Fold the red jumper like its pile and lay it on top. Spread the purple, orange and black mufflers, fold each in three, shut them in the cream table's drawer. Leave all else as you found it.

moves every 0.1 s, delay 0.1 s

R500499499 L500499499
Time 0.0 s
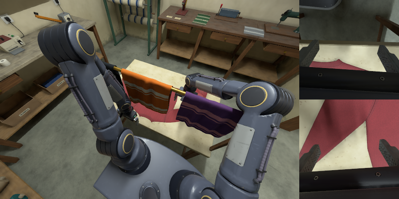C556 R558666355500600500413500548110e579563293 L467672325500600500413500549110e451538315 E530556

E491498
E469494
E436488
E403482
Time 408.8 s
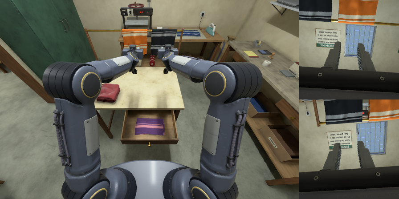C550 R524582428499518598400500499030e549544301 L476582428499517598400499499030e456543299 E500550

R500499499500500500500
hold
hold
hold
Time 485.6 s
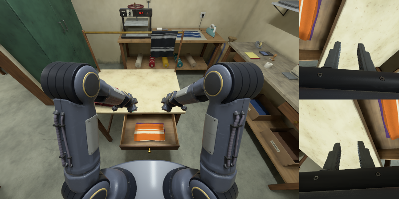C550 R524655374480584551460540418030e550542300 L474655373519584551458460581030e454542298 E500550

R499466527509510511500 L500466528509490489500
R499467525509510511500 L500467526509490489500
R500466526509510511500 L500466526508490489500
R500467525508510510500 L500467525508490489500
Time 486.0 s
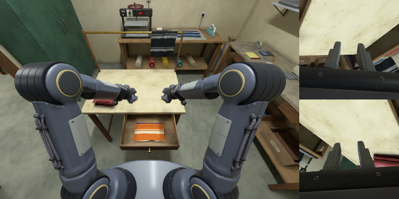C550 R524641386476573564441542431030e558541297 L474641385523573564440459568030e444541296 E500550

R500467524508510510500 L501467525508490489500e473504501
R499466524508509511500 L499467525508490489500e472506502
R500467524508510511500e517503501 L500467524508490490500e476507503
R500467524509510511500e515504502 L501465524509490489500e480507504
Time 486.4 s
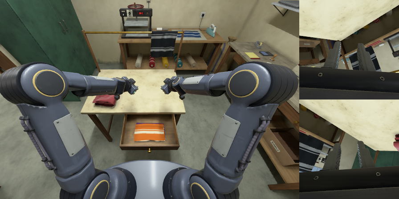C550 R524627397475561575426538445030e562541297 L474627396523561576424462553030e434543296 E500550

R500467522509510511500e511504503 L501465524509490489500e485507505
R499467521508510511500e508504503 L501467522509490489500
R499467522508510511500e506504505 L501468522508490489500
R498467522508510510500 L501467522508490489500
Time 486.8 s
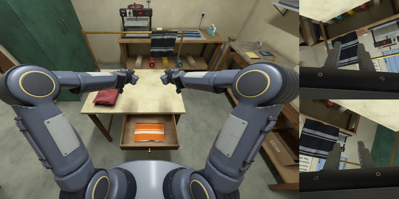C550 R524615405478549584414531459030e565542297 L474615405520549585413469538030e429545297 E500550

R498467521509510510500 L503467521509491490500
R497467520509510511500 L503468520509490490500
R498468520508510511500 L502468520508490489500
R497467519508509511500 L503468520508490489500
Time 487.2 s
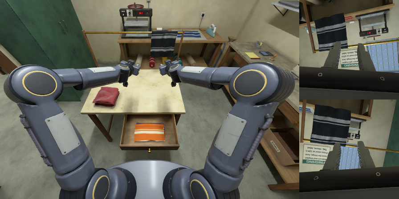C550 R523600416486534593404519478030e564544300 L475600416512534593404481520030e429548301 E500550

R497468518509509511500 L503468519509490489500
R498469518509510510500 L503468518509490490500
R498469517508510510500e492507511 L503469517508491490500
R497475513506508508500 L502475513507492492500
